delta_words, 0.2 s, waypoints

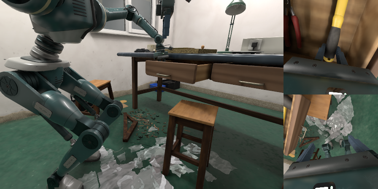R 105 -74 647, 0 100 0, -10 0 -100, 110. L 158 120 1023, 15 98 -9, -77 6 -63, 33. Camera 768, 0 31 95, 100 -1 0

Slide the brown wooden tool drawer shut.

R right 0 L right 1 down 4 near 2 tipaway 1 close 33
